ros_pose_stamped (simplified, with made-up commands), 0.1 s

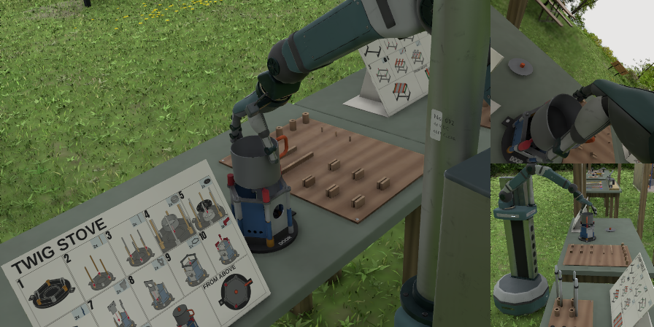R 28 704 201, 3 3 -100, -6 100 3, 96, tips 15 -14 122, 21 108 123, 4 109 124. Base. Camera -511 -168 737, 44 75 -49, 83 -55 -10
pose: {position: {x: 0.0280, y: 0.7042, z: 0.2007}, orientation: {x: -0.031, y: 0.999, z: 0.013, w: 0.014}}
gripper: {position: 0.0960}
thumb: {thumb_x: 0.0154, thumb_y: -0.0143, thumb_z: 0.1219}
index: {index_x: 0.0211, index_y: 0.1084, index_z: 0.1232}
middle: {middle_x: 0.0043, middle_y: 0.1093, middle_z: 0.1238}
base: {forward: 0.0000, left: 0.0000, turn_left: 0.000}

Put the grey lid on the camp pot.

pose: {position: {x: 0.0280, y: 0.7045, z: 0.2060}, orientation: {x: -0.031, y: 0.999, z: 0.013, w: 0.015}}
thumb: {thumb_x: 0.0154, thumb_y: -0.0147, thumb_z: 0.1219}
index: {index_x: 0.0213, index_y: 0.1089, index_z: 0.1225}
middle: {middle_x: 0.0044, middle_y: 0.1091, middle_z: 0.1235}
